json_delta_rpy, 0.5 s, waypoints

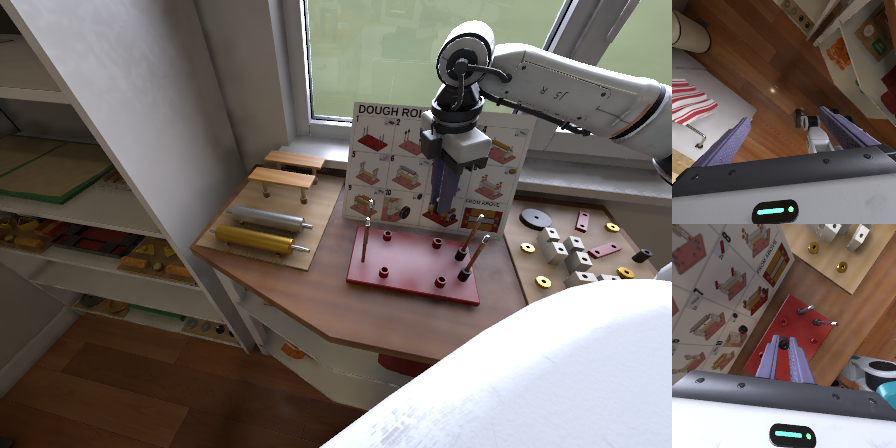R 379 -421 1029, -5 -17 -98, -95 31 0, 18. L 359 340 1063, 0 0 -100, 13 -99 0, 128. Head -30 45. Camera 140 -41 1363, 61 -35 -71, -50 -87 0

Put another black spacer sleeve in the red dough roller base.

{"right": {"position": {"x": 41.4, "y": 148.1, "z": 21.8}, "rotation": {"roll": 0.3, "pitch": 0.0, "yaw": 0.1}, "grip": 0.00}, "left": {"position": {"x": 0.2, "y": 0.1, "z": 0.7}}, "head": {"pan": 0.1, "tilt": 0.0}}
